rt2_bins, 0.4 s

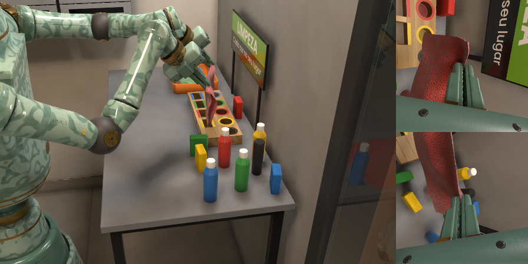R 607 9 295, 67 6 -74, 74 -22 64, 2. L 666 164 294, 67 17 -72, 74 -21 64, 2. Base. Camera 316 -982 763, 22 82 -52, 96 -26 0

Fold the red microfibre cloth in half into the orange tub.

0 162 163 130 127 117 114 253 169 160 130 131 118 117 253 128 128 128
